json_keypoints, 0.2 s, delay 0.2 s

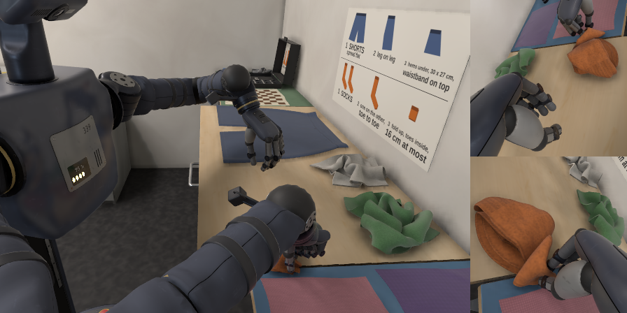R 552 -6 164, 0 -1 -100, 37 93 -1, 0, tips 14 37 125, 17 52 126, 7 44 69, -10 41 61, -21 39 55. L 450 226 255, 0 -1 -100, -86 51 -1, 20, tips 15 -29 124, 21 -64 125, 4 -65 125, -13 -65 121, -27 -67 109. Base. Camera 511 -482 624, -16 88 -45, 98 19 4
{"right": {"points": [552.1, -4.6, 284.1, 548.3, -15.0, 164.1, 555.8, 3.6, 164.0], "thumb": [13.8, 37.3, 124.8], "index": [17.0, 51.8, 125.8], "middle": [6.6, 43.5, 69.1], "ring": [-9.7, 40.5, 60.8], "little": [-20.7, 39.5, 55.4]}, "left": {"points": [449.4, 226.6, 375.2, 432.4, 236.3, 255.0, 467.2, 215.6, 255.3], "thumb": [15.0, -28.9, 124.2], "index": [20.6, -64.1, 125.4], "middle": [4.0, -64.7, 125.3], "ring": [-12.7, -65.4, 121.4], "little": [-27.4, -67.4, 109.4]}, "base": [0.0, 0.0, 0.000]}

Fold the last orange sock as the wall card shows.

{"right": {"points": [551.4, -4.7, 285.9, 548.7, -14.9, 165.9, 556.1, 3.7, 165.8], "thumb": [19.0, 68.5, 110.0], "index": [22.6, 20.6, 109.0], "middle": [6.6, 43.6, 64.2], "ring": [-9.7, 41.5, 57.1], "little": [-21.1, 40.5, 52.8]}, "left": {"points": [449.5, 226.7, 375.1, 432.4, 236.4, 255.0, 467.3, 215.6, 255.2], "thumb": [15.5, -28.5, 124.5], "ring": [-12.7, -65.6, 121.3], "little": [-27.3, -67.4, 109.4]}}
